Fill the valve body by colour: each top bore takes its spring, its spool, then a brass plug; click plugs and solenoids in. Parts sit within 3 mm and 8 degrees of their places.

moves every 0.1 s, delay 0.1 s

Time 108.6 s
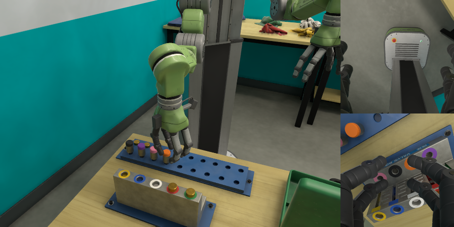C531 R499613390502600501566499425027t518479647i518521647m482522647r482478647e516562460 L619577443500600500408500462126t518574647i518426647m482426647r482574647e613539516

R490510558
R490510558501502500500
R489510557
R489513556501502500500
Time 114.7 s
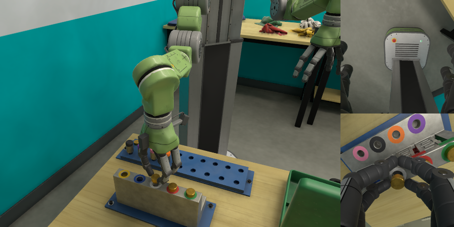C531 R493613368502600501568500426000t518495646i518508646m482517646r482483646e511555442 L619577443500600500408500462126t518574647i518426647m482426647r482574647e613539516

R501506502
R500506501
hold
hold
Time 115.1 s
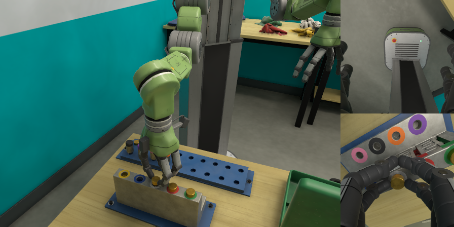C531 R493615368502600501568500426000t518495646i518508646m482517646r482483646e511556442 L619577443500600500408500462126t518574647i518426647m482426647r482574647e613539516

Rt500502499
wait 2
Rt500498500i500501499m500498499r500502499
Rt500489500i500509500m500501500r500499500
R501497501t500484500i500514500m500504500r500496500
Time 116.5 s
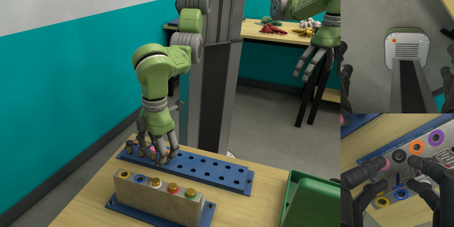C531 R490611385502600501567499425027t518478646i518521647m482521646r482478647e513561457 L619577443500600500408500462126t518574647i518426647m482426647r482574647e613539516

R491510557
R491510557501502500500
R491510556
R490511557500502501500
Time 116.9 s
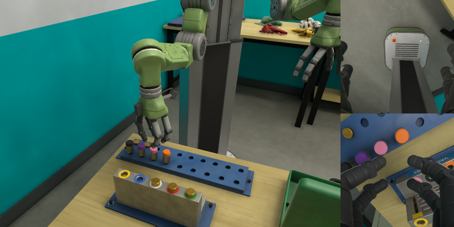C531 R486615409502600501565499424027t518478646i518521647m482521646r482478647e519564477 L619577443500600500408500462126t518574647i518426647m482426647r482574647e613539516

R490514556
R492524547501501500500
R494536536501501500500
R497542521
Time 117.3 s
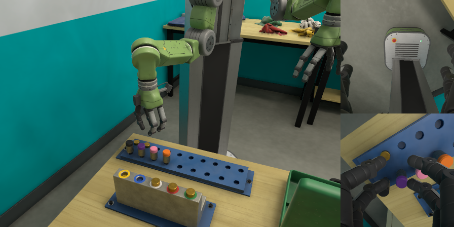C531 R483622431502600500563499423027t518478646i518521647m482521646r482478647e528564491 L619577443500600500408500462126t518574647i518426647m482426647r482574647e613539516

R499540509
R500531501
R500521500
R500511501
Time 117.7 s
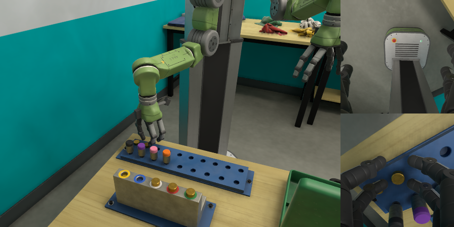C531 R482638436502600501563500422027t518478646i518521647m482521646r482478647e531566493 L619577443500600500408500462126t518574647i518426647m482426647r482574647e613539516

R500503501
hold
Rm500500501
Rt500502500i500497500m500498500r500501500
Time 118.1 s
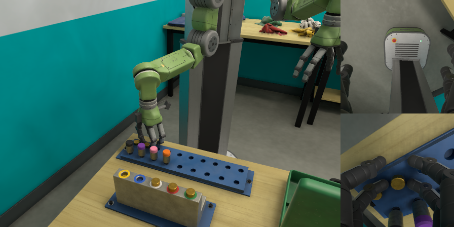C531 R482640436501600501563500422027t518478646i518522646m482521646r482479646e531566493 L619577443500600500408500462126t518574647i518426647m482426647r482574647e613539516

Rt500504500i500495500m500496500r500504500
R501501501501499500500
Rt500504500i500495500m500496500
R500501501500498499500t500504500i500495500m500496500r500504500
Rt500504500i500495500r500501500
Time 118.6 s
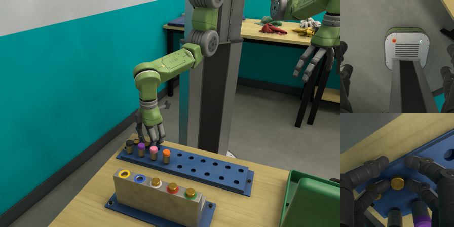C531 R482640436501600501563500423019t518482646i518518646m482519646r482482646e530566493 L619577443500600500408500462126t518574647i518426647m482426647r482574647e613539516

R500501501500499500500t500504500i500495500m500501500r500499500
R501501501501499500500t500504500i500495500
Rt500504500i500495500
R500501501500498499500t500504500i500495500
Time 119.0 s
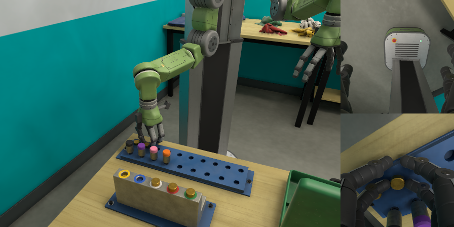C531 R482640436501600501565500424009t518487646i518512646m482518646r482482646e531566493 L619577443500600500408500462126t518574647i518426647m482426647r482574647e613539516

Rt500504500i500495500
R500501501500499500500t500504501i500496500m500501501r500499501
R501501501501499500500t500504501
Rt500501499i500497498m500498500r500501500
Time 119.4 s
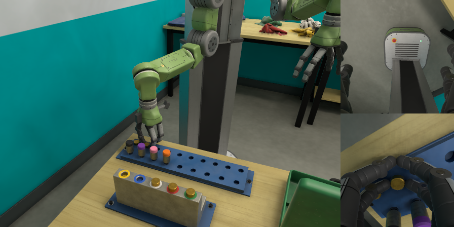C531 R482640436501600501566500425000t518492647i518506647m482519646r482482646e531566493 L619577443500600500408500462126t518574647i518426647m482426647r482574647e613539516

Rt500502498i500494497m500496499r500504499
hold
Rt500504499i500493498m500495499r500505499
Rt500504499
hold
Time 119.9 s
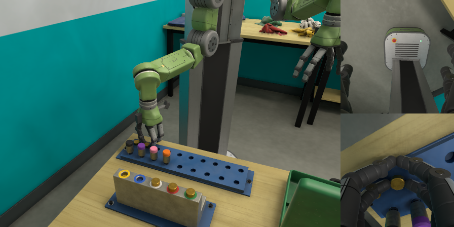C531 R482640436501600501567500426000t518493647i518505647m482518646r482482646e530566493 L619577443500600500408500462126t518574647i518426647m482426647r482574647e613539516

hold
R500500501500499500500t500504498
hold
R500498501
R500497501t500503498i500495497
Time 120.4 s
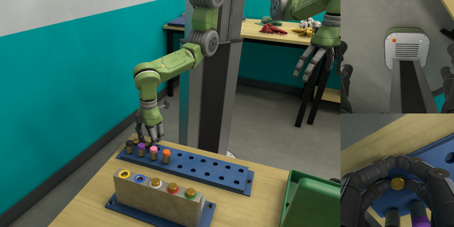C531 R482640436501600501568500426000t518493647i518505647m482517646r482483646e531566493 L619577443500600500408500462126t518574647i518426647m482426647r482574647e613539516

R500495500
R500492500
R500482500i500495498
R500472499
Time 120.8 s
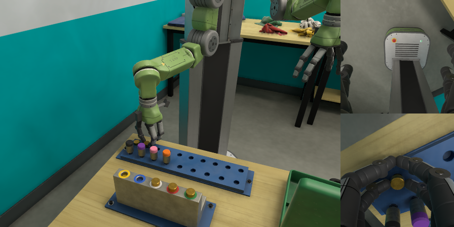C531 R482638436501600501568500426000t518492646i518505646m482517646r482482646e531566493 L619577443500600500408500462126t518574647i518426647m482426647r482574647e613539516

R501461492
R501456482t500503499i500495498
R501464467
R501476455
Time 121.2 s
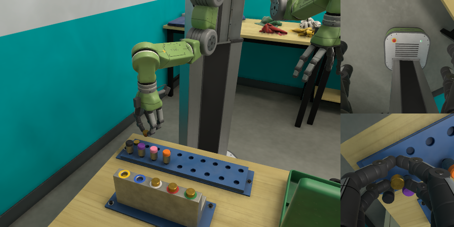C531 R482622431501600501568500426000t518492646i518505646m482517646r482482646e529565492 L619577443500600500408500462126t518574647i518426647m482426647r482574647e613539516

R501484447i500496498
R501487446500500499500
R501489446
R501489446
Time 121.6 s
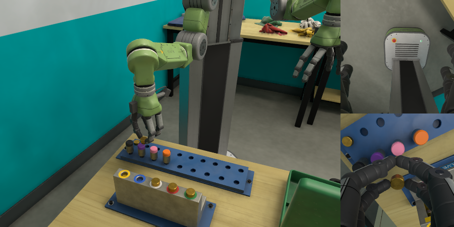C531 R482616409501600502568501426000t518492646i518505646m482517646r482482646e519564477 L619577443500600500408500462126t518574647i518426647m482426647r482574647e613539516

R502488447t500502499
R502488447
R501489448
R501491451
